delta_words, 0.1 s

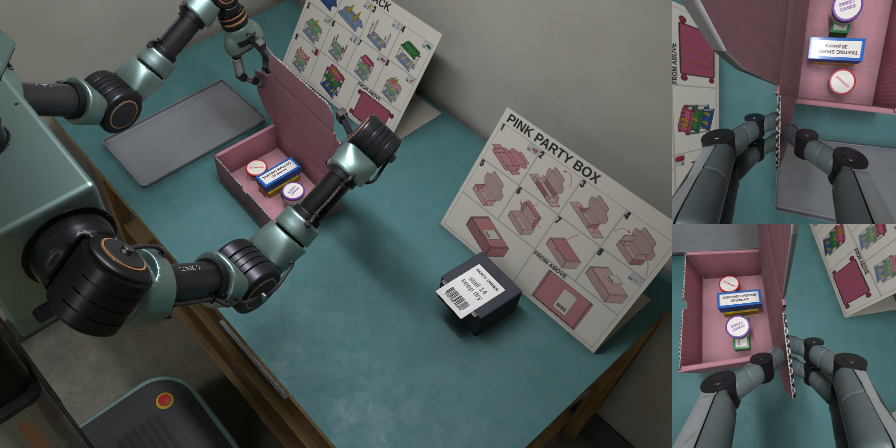R 18 1030 984, -21 78 59, 86 -15 49, 0, tips 0 -7 145, 12 8 146, -12 8 146. L -166 1031 1224, 30 95 -7, -75 18 -64, 0, tips 0 7 145, 12 -8 146, -12 -8 146. Base. Camera 1231, 0 79 62, 100 0 0

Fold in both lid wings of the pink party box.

R right 23 up 4 near 29 tipnear 7 cw 3 tipright 5t500516492i500489495m500488494 L right 22 up 4 near 32 ccw 4 open 1t500486492i500512495m500512494 B500500500
